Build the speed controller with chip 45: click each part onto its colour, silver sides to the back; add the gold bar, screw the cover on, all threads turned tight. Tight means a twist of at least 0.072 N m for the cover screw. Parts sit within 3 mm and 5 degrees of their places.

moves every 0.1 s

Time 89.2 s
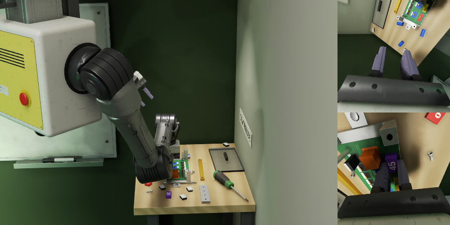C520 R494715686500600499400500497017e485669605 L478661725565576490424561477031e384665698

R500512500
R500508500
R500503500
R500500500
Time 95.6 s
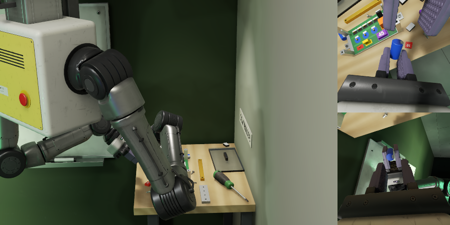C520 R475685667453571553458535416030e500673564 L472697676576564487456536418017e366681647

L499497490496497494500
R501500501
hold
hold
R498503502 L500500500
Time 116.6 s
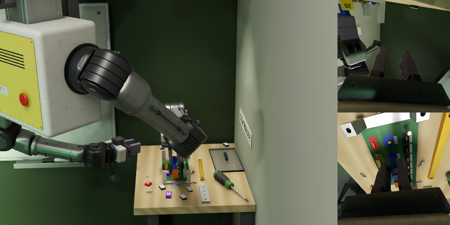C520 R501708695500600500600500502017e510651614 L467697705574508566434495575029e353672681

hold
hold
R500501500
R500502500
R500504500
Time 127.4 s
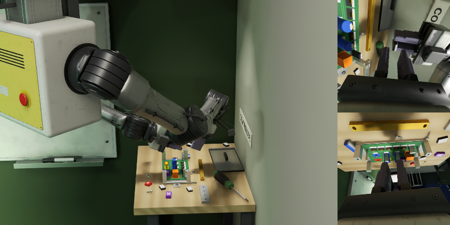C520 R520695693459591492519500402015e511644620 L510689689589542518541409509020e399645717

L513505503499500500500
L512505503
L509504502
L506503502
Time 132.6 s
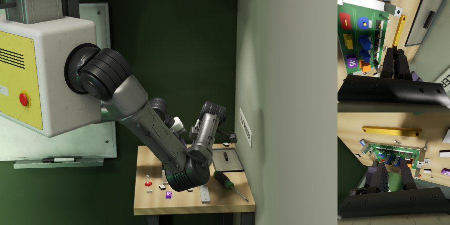C520 R521694679477587543503545411027e509667582 L510698698546588509588453508007e407657701

R498509476522509494500 L497515514494505535500
R498506483515506496500 L497515513494505531500
R500502493508504498500 L498514511496503522500
R500501498503502499500 L498515507498502513500
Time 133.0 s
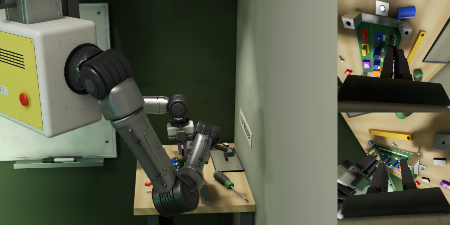C520 R521696672488576564499564423027e501673565 L510704703505600501600494503007e426648699

L498515502499501506500
L499511501
hold
L500502500
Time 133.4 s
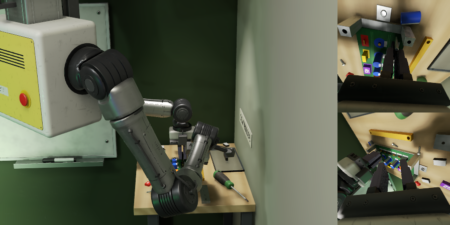C520 R521696672489576564499564424027e501673565 L509709704500600500600500502007e429647697

hold
hold
L500501500
L501502501
L501504500501499500500
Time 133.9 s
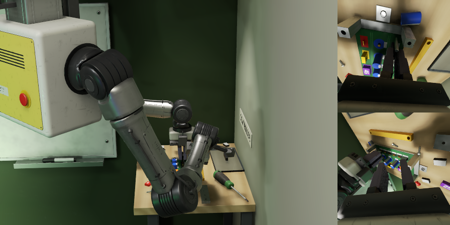C520 R520696672489576564499564423027e501673565 L509710704500600500600500503007e429647696

L501506500
L500509500
L500511500
L500513500
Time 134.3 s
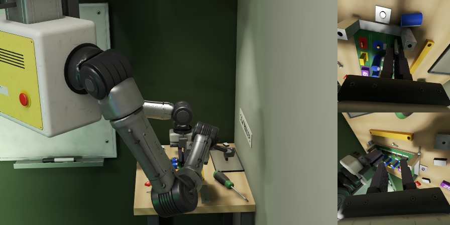C520 R520696672489576564499564424027e501673565 L509711704500600501600500503007e430647695

L500515500
L500514500
hold
L499511500
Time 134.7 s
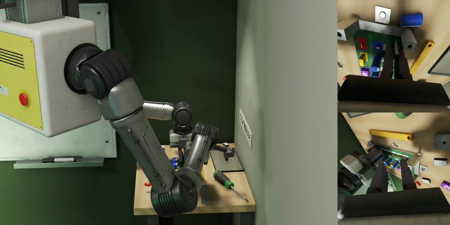C520 R520697672488576564499564424027e501673565 L509711704500600501600500503007e430647695

L499507500
L500503500
L500500500
L500499500
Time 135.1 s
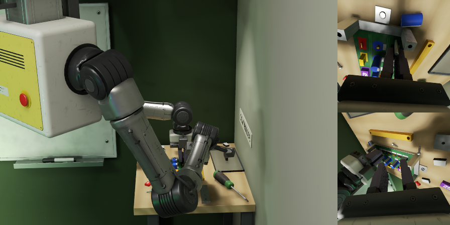C520 R521696672489576564499564423027e501673565 L509711704500600501600500503007e430648695

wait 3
L500499500500500500510
L500499500500500500508
hold
hold
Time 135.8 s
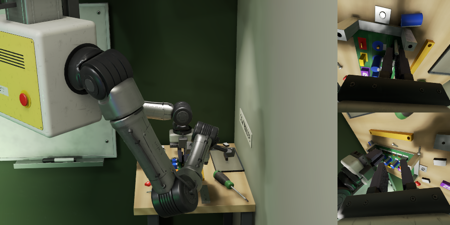C520 R521696672489576564499564423027e501673565 L509711704500600501600500503014e430648696

hold
hold
R498501499499501501505 L500499500
R495503497496505503500 L500496500
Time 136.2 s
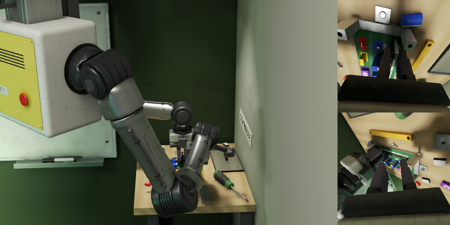C520 R520697672489576564498564423027e501673565 L509711704500600501600500503015e430648696

R489505494491511506500 L500491500
R483508491485517510500e480508508 L499485500
R479510488482522511500 L500483500
R476511487480525511500 L500485501
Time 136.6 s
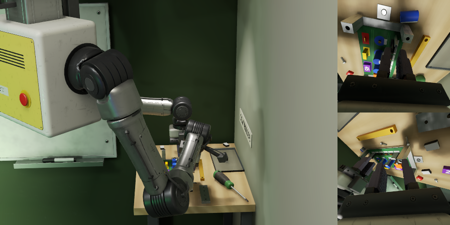C520 R514699668491585551473548416032e494676568 L509706704500600501600500503015e429647698

R476511485480527510500 L500491500
R476510485480528508500
R476511485481529506500
R476510486481530505500e467506515 L500500500
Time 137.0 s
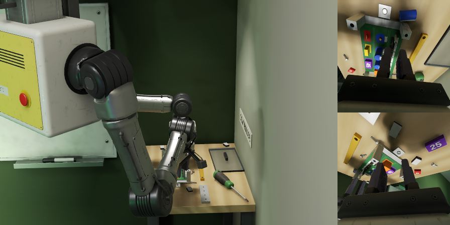C520 R504704662496596529436519426032e483679573 L509703704500600501600500503015e428646699

R477510486482529503500e467505515
R477509487482528501500
R481508488485524500500
R486505491489518499500
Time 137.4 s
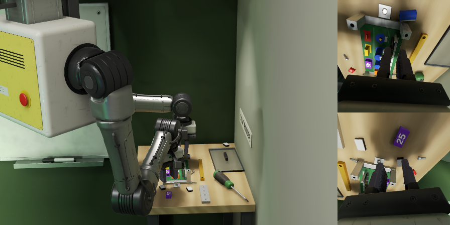C520 R495708657499600506411502454032e471680579 L509703704500600501600500503015e428646699

R493503495494510499500
R497501498498504500500
hold
R500500500500500500500
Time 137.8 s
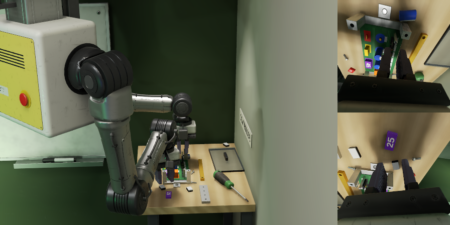C520 R493708656500600500407500463032e468680580 L509703704500600501600500503015e428646699

hold
R500502500
R500505500
R500510500500499500500
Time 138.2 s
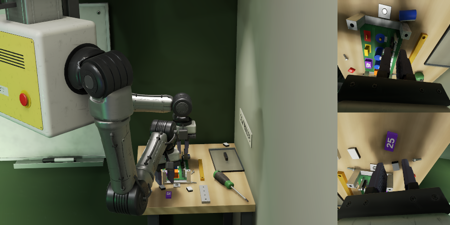C520 R493710656500600500407500463032e468680579 L509703704500600501600500503015e428646699

R499515500499498500500
R499517500
R500516500500499500500
R500512500
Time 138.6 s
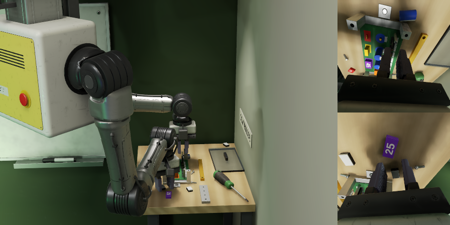C520 R492716656500600500408500461032e468681579 L509703704500600501600500503015e428646699

R500508500
R500504500
hold
hold
R500500500500499500478
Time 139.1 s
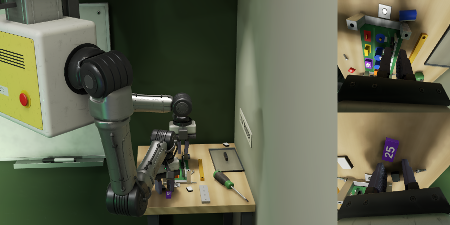C520 R492718656500600500408500461032e468681578 L509703704500600501600500503015e428646699

hold
R500499500500500500500
hold
R500500500
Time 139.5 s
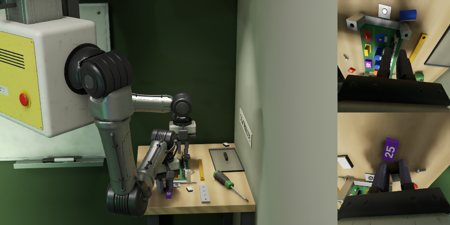C520 R492718656500600500408500460018e468681578 L509703704500600501600500503015e428646699

hold
hold
hold
R500500500500500500494
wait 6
R500498500
R500494500 L499499499499501500505
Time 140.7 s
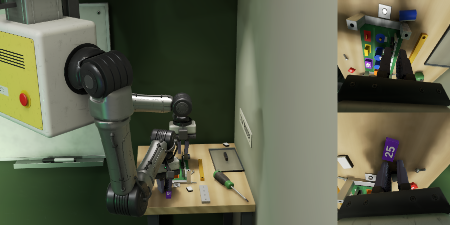C520 R492717656500600500408500460015e468681578 L509703704500600501600500503015e428646699

R500487501500499501500 L497496495498502497500
R500481503501498502500 L494491491497505494500
R501474506504493507500 L488483483495509488500
R502470510508488512500 L483475475493513483500
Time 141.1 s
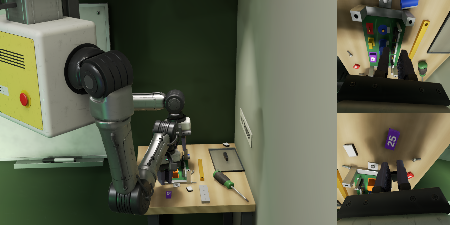C520 R493708657494600504411496454015e470680580 L506698699512599494599488494020e421649702

R505468515512483517500 L479470469492515479500
R505468518515480520500e513495515 L479467467492516476500
R505467519519479521500e520494513 L478465467493516475500
R504467519521479520500e533492505 L478465467494515475500
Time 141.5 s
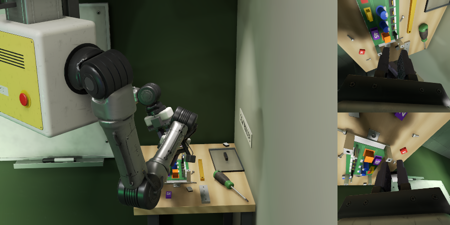C520 R495695665464591521430488429015e476678584 L496684686541589479586455476020e400656707

R506468517522480519500e544490499 L479466468496514476500
R506469516521482517500e544488497 L481469470497512477500
R504476513517487513500e535489497 L485476478498509482500
R502484509512492509500e524492497 L489485485498506488500
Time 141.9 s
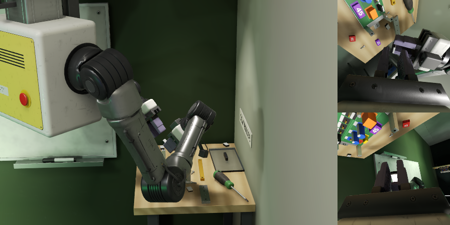C520 R497683671441574532450498413015e493674584 L489673675560573468565432467020e384659707

R501492504506496505500e512496498 L495492493499503494500
Re505499499
hold
hold
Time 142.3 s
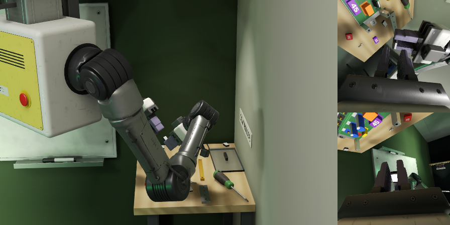C520 R497682671438571534452500412015e497673583 L488672674562571466562430466020e382659707

L503503498
L506506497
L509509496
L510510496499500499500
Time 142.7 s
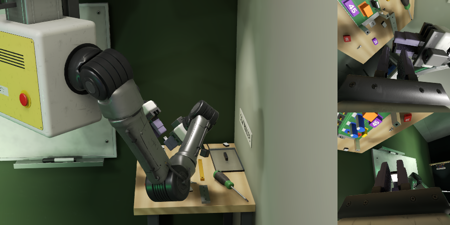C520 R497682671438571533452500412015e497673583 L491674673562571466562430466020e384660706

L509509496
L506508496500500500500
L505506497
L504504498
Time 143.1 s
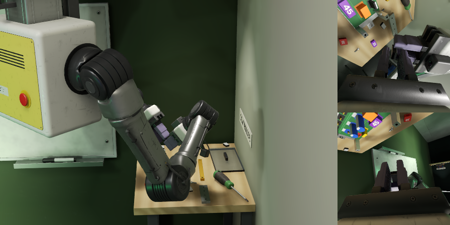C520 R497682671438571533452500412015e497673583 L493677672562571466562429466020e386661704

hold
hold
L499500500500500500480
hold
L500500500
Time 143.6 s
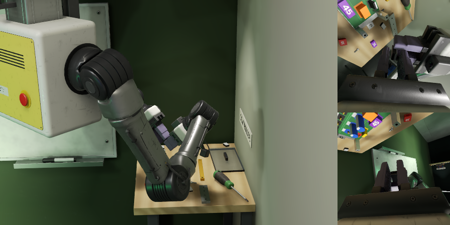C520 R497682671438571533452500412015e497673583 L494678671562571466562429466020e386662703

hold
hold
hold
hold
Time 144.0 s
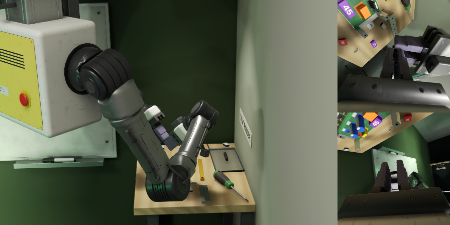C520 R497682671438571534452500412015e497673583 L494678671562571466562429466007e386662704

hold
R499500500500500500512
hold
hold
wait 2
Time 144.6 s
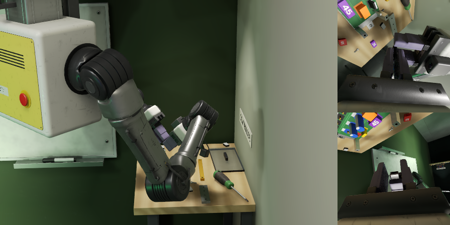C520 R497682671438571534452500412027e496673583 L494677671562571466562429466007e387662703

hold
R502499500 L499499501
R504497499e508497497 L497497502
R507493497e516494494 L496497505500499502500
R511488494e518493493 L497499509500498505500
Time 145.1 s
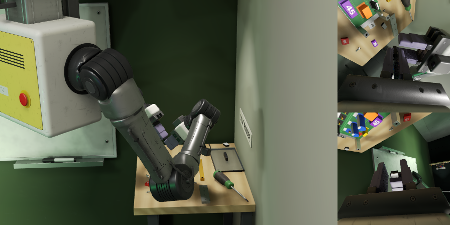C520 R499680670438571533452500412027e499672582 L492677673561572466564430467007e386661704

R511487494e513494496 L503507515501495511500
R509490496 L510518522502491519500
R505495498 L517528527503487524500
L521533530505485527500
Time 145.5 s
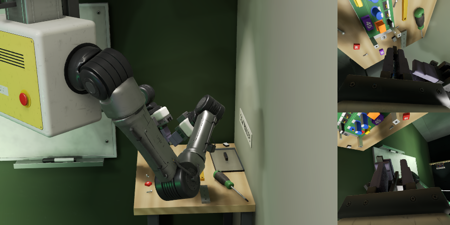C520 R502677669438571534452500412027e503670581 L497685682543587476584452476007e395658706

R501499499 L522535530506484528500
L522535531508483527500
L520534529509483524500
L517531526509485521500
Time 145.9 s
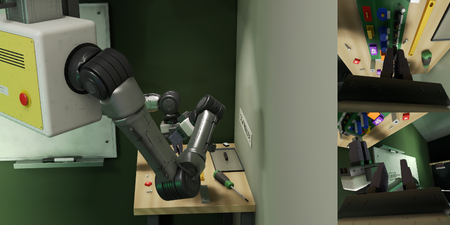C520 R502676668438571534452500412027e503670580 L507699694512599494599488494007e417652702

L512527519507489516500
L507523511505494509500
L503517505503497504500
L500512501501499501500
